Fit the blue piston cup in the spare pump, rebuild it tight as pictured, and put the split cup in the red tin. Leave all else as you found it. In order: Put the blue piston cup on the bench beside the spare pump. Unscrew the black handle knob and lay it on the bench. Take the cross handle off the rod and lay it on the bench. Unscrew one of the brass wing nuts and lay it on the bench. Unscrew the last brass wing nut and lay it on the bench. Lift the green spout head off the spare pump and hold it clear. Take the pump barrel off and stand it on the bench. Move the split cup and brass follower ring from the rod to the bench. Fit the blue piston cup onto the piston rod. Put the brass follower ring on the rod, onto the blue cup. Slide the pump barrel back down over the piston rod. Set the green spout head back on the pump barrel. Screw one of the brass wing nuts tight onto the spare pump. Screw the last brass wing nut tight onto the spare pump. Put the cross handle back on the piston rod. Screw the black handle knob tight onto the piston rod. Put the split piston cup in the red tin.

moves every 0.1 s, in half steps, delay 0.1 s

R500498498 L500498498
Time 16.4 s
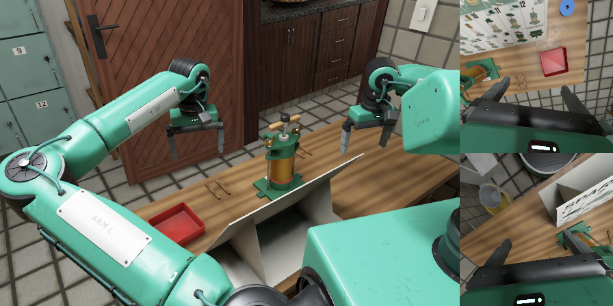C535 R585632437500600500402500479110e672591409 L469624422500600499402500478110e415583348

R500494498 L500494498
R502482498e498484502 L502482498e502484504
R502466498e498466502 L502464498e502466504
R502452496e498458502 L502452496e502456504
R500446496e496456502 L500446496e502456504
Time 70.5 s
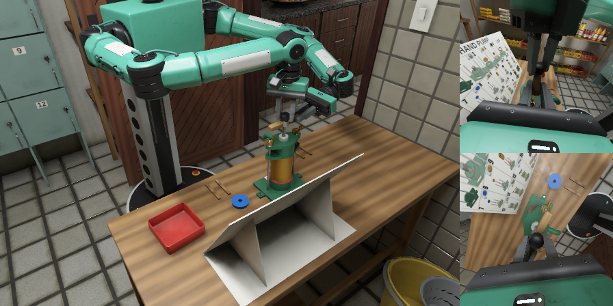C535 R532622463500600500406500534029e441577445 L540627470419526447445499583017e563602590

hold
R496498500500454500500
R496498500500406500500
R498498500500392500500
R498498500500390500500
R496498500500390498500
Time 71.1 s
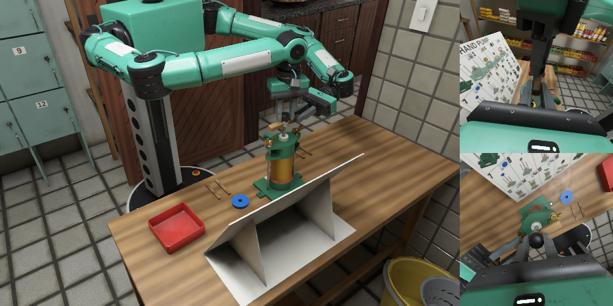C535 R532622463500600501409500459029e441577445 L540627470419526447445499583017e563602590

R496498500500390498500
R496498500500390500500
R498498500500390500500
R496498500500390498500
R496498500500390498500
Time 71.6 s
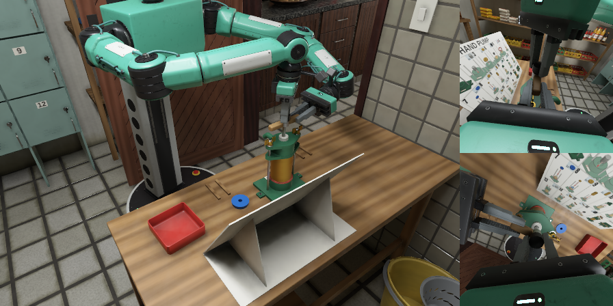C535 R532622463499600501480501402029e442577445 L540627470420526447445499583017e563602590

R496498500500390498500
R498498500500390500500
R498498500500388500500
R496498500500390498500
R496498500500390498500
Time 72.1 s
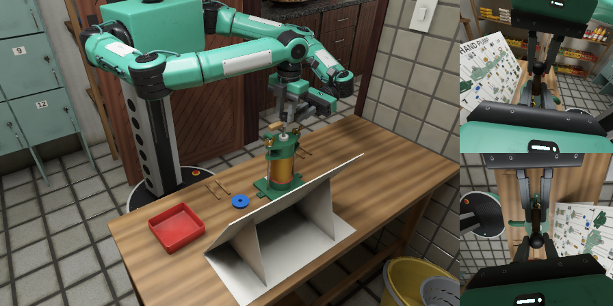C535 R532622463499600500575501434029e442577445 L540627470419526447445499583017e563602590

R498498500500390498500
R498498500500390500500
R498498500500390500500
R498498500500390498500
R498498500500390498500
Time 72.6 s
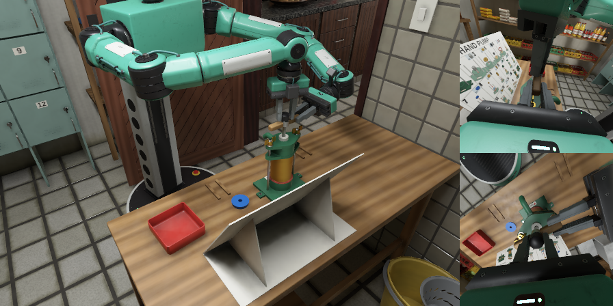C535 R532622463500600499591500543029e441577445 L540627470419526447445499583017e563602590

R496498500500390500500
R496498500500390500500
R498498500500390500500
R498496500500398500500
R498494500500438500500
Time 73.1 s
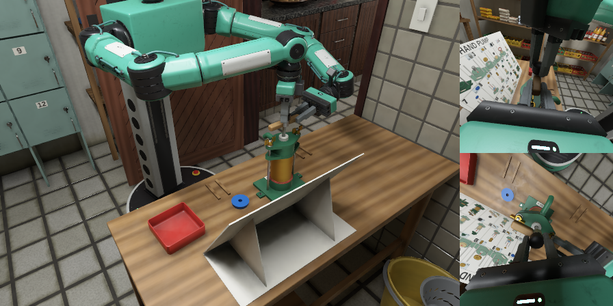C535 R532622463500600500519500598029e441577445 L540627470419526447445499583017e563602590

R498492500500478500500
R498492500
hold
hold
hold
R496490500 L496498500500500500525
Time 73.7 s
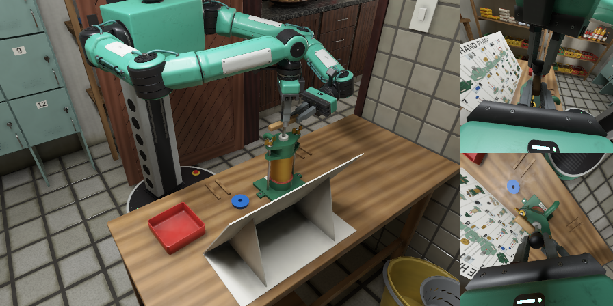C535 R532621463500600500500500600029e442577445 L540627470419526447445499583017e563602590

R496482500500502498500 L498496502
R486470499500508498500 L508494508
R472464498500518500500 L519490515
R446472495500536500500 L527486522
R421490491500554500500 L534484526500500498500
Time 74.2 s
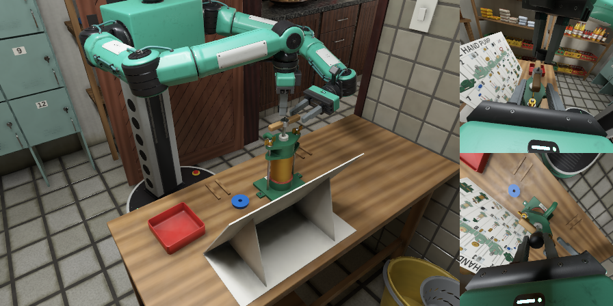C535 R528615463501600500511500599029e439574443 L543626472419526447445499583042e564602591

R405512487502564502500 L531482522504500492500
R401534488502568502500 L519478515511500483500e508454500
R409554487500564502500 L494472498524500467500
R417570489500556502500 L471468484533500448500
R423578490502550500500 L452464473542502433500
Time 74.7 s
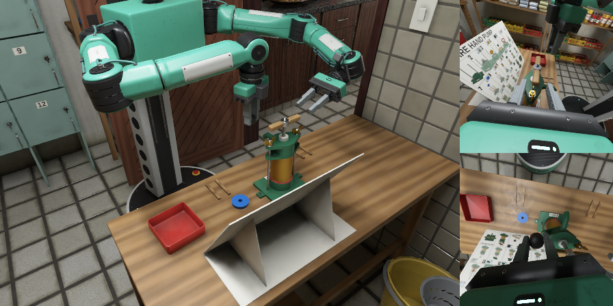C535 R504623459500600499565501576029e418578432 L548620475426547451444499583042e566591593

R427582492502546500500 L448460469550500427500
R429582492500544500500 L448462467550500423500e436346392
R431582492500546500500 L452472471550500423500
R434582494500544500500 L463488478542500433500
R436584494500544500500 L471504484533500448500
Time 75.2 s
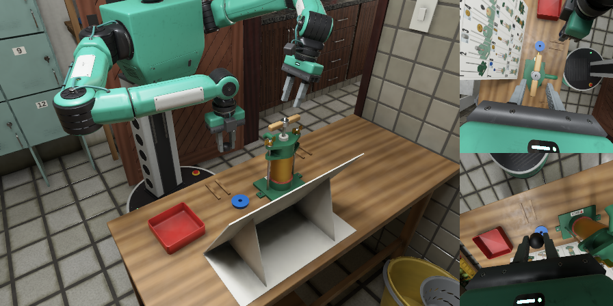C535 R485646457500600500591500540029e399590427 L535612466479597486445500583042e553552570

R436582494500546500500 L484520493520500469500
R436582494500546500500 L494526498509500485500
R438582496500544500500 L498518504504500496500
R438580496500542502500e446528505 L498508504
R444582497500538502500e456528507 L498502502500500500500
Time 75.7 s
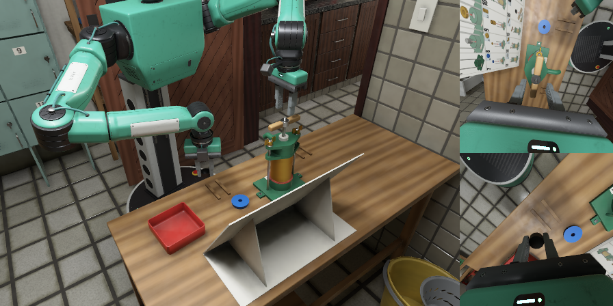C535 R467670454500600500600500498029e382601426 L532617464500600501445499583042e541546556

R456580499500530500500e466530508
R474566500500516500500
R492548500 L500498504
R500532502
R500520502
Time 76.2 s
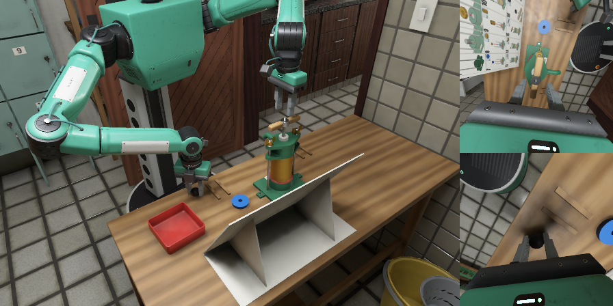C535 R459689453499600500598501480029e374608428 L532617464500600501445499583042e541546556

R500508502
hold
R500502502500502500500
hold
hold
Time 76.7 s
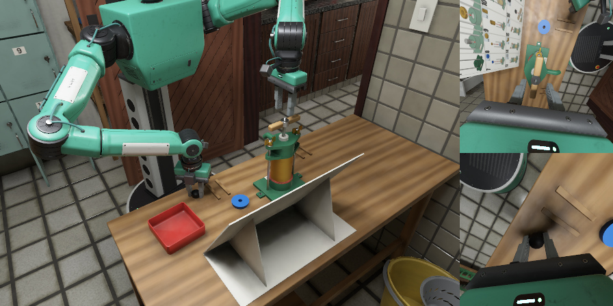C535 R459690453500600500598500479029e374609429 L531617464500600501445499583042e541546556

hold
hold
L502498504
L502498506
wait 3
R500500502500500500515 L504514504500498500500
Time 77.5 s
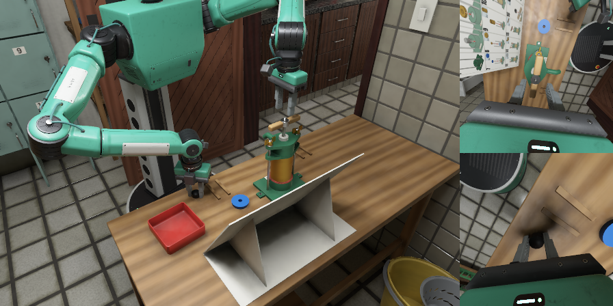C535 R459690453500600500598500479029e374609429 L532617464500600501445499583042e541546556

R500496502 L506530506498496498500
R500480502 L504532506
R500462502 L502526506
R500448502 L500522506
R500444502 L500524504e498510492
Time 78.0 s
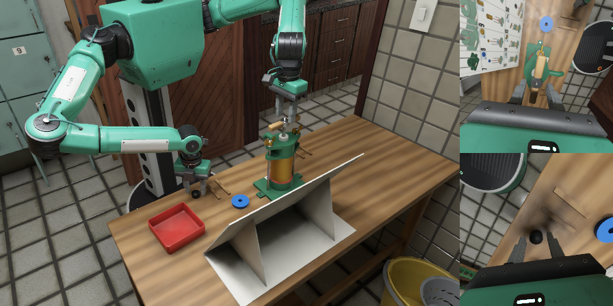C535 R459685453500600500598500479044e373607428 L533624465501600500443500582042e543549556

R500454502 L500524502
R500468502 L500518502
R500484502 L500510504
L500502504
hold
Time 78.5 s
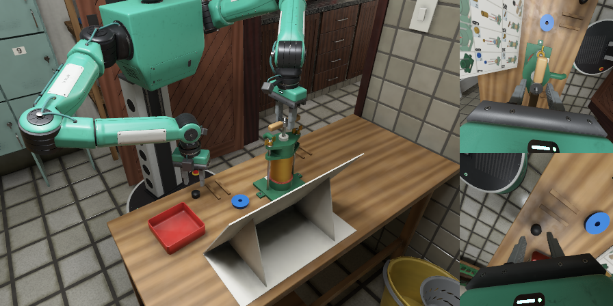C535 R459676453500600500598500479044e372603427 L533629465501600500443500582042e543551555

L500498504500500500473
hold
hold
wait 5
R502498504
hold
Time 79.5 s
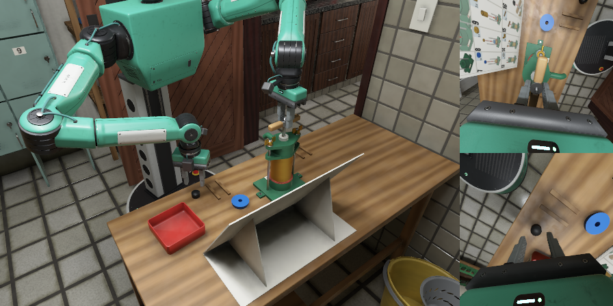C535 R459676453500600500598500479044e372603427 L533629465501600500443500582025e543551555

R502498504
hold
hold
L498482502
L498466502
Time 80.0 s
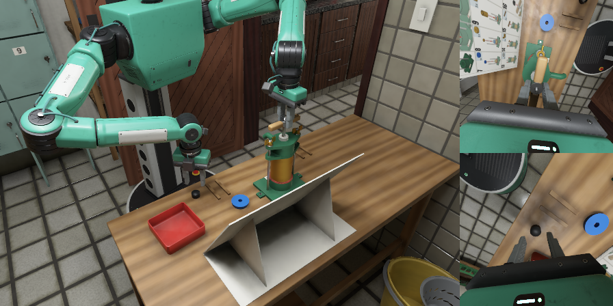C535 R460676453500600500598500479044e373603427 L533629465501600500443500582025e543551555

L500458502
R502494504500500500492 L500456506
R514480503500504500500 L505456512
R530462502500510500500 L513460523
R546444503498518500500 L529474546
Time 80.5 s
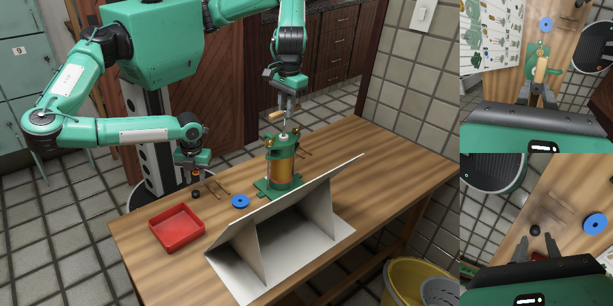C535 R461675454500600500598500478036e374603427 L533619466501600500443501582025e542546558

R558430505498522500500 L542488566
R566422506500524500500e566472496 L553504581e540496568
R568420504500526500500 L555518585e538500572
R570420504500526500500 L553534583e538512568
R570422504500526500500 L548550575e536524560
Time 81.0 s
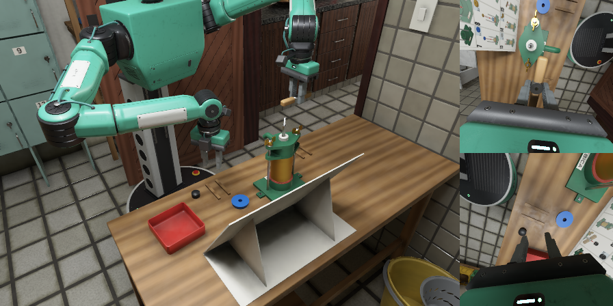C535 R479654454500600500590500456036e393595426 L547619485501600499443501582025e554544579

R574426504500528500500 L544564570e533530552
R578430503500530500500 L540572564500502500500e529534544
R580434505500530500500 L540574562
R584438505498532500500 L540576562
R584444505498532500500 L538574560
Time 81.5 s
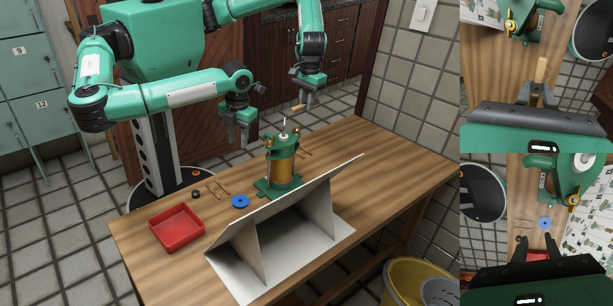C535 R498636455499600501576501435036e410589429 L557636502500600500444501583025e560551591

R580450503500530500500 L538576560
R566464502500524498500 L538574560
R550480503498520498500 L538574560e519558543
R528500502498512498500 L536574560e516560541
R510514501500504500500 L538576560
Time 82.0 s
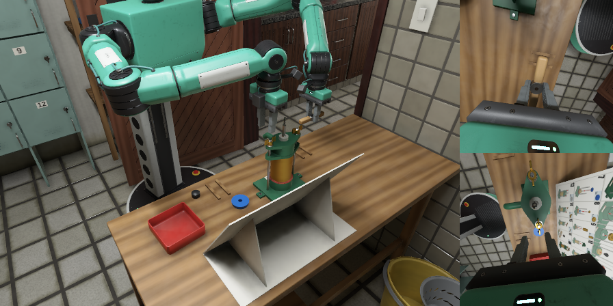C535 R518625456499600500557501418036e429583437 L568657518500600500444500583025e566563603

R502514500500502500500 L535574558500502500500e510558535
R498508498 L535574556e508566538
L531576550e504552528
L524574539
L511560519
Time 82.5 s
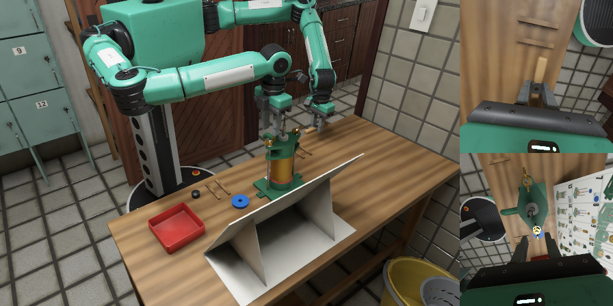C535 R520628456499600500555500416036e430584437 L579680534500600500445500583025e568578615

L502544506
L498530502
L498520500
R498498502
L496506500
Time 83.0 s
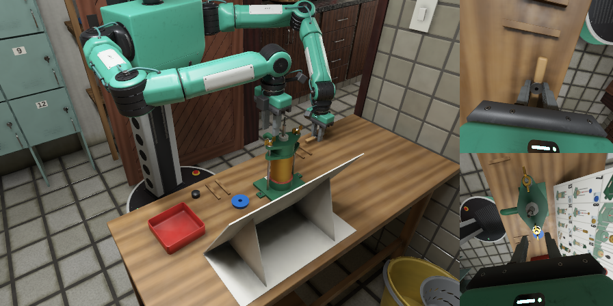C535 R520628456499600500555500416036e430584437 L581691537500600500445500583025e568584614

hold
hold
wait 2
R496498496
hold
R496498498
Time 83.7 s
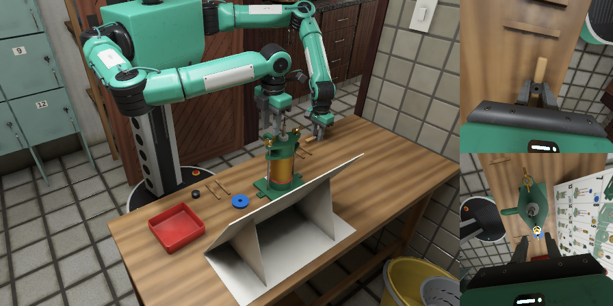C535 R520628456499600500555500416036e430584438 L581691537500600500445500583025e568584613

hold
hold
R498516500500500498500 L496502500500500498519
R498532500502502498500 L496496500
R496536498 L496480500
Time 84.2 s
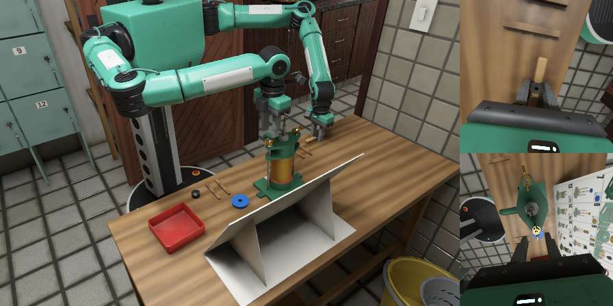C535 R520630455500600500555500416036e430585437 L581691537501600500445500584039e568584613

R496532500 L496462502498500500500
R496526502 L498446500
R496522502500500498474 L498442500
R496514500 L496454500
R496504500500498500500 L498470500
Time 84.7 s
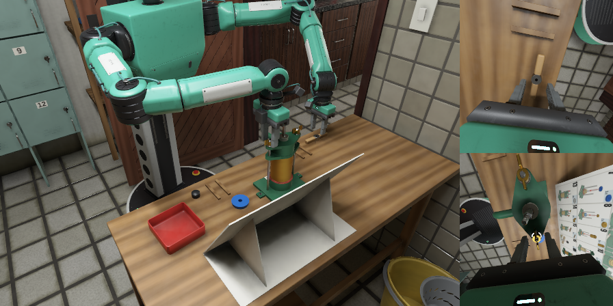C535 R520638455501600501554500416026e429590437 L581680537500600499445501583044e568579617

R496498500500486500500 L498484500
R496498500500470500500
R496498502500450500500
R496498502500430500500
R496498502500410500500
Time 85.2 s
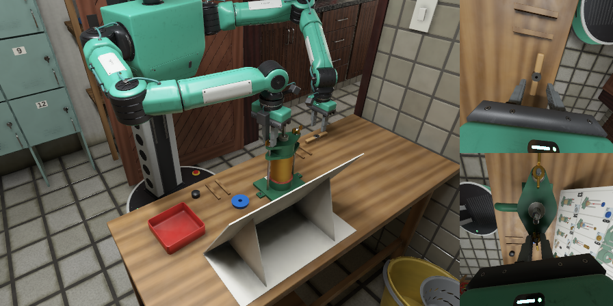C535 R520639455500600501581500441017e429590437 L581678537500600500445500583044e568578618

R496498502500396500500
R494498502500390500500
R494498502500396500529
R494498502500434500500
hold
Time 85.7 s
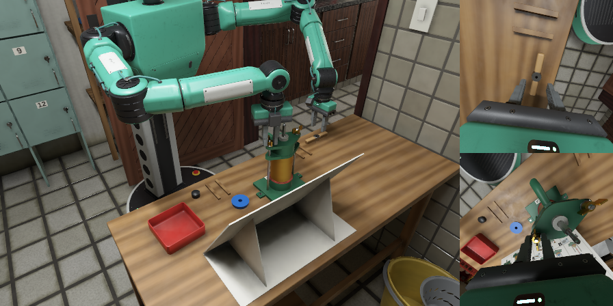C535 R520639455500600501597500524042e429589437 L581678537500600500445500583044e568578618

R496498500500496500500 L498496500
R496498500
R490490499
R484482497
R486484497
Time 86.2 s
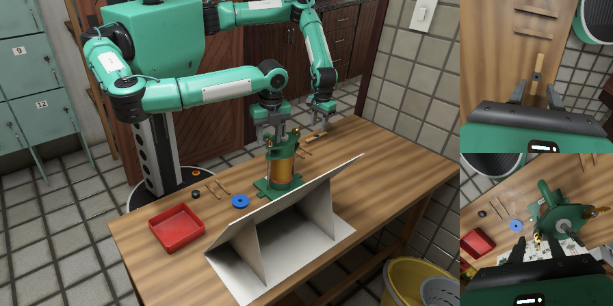C535 R519637455500600501597500526046e428588437 L581678537500600500445500583044e568578618

hold
hold
hold
hold
R496498500
L494496498
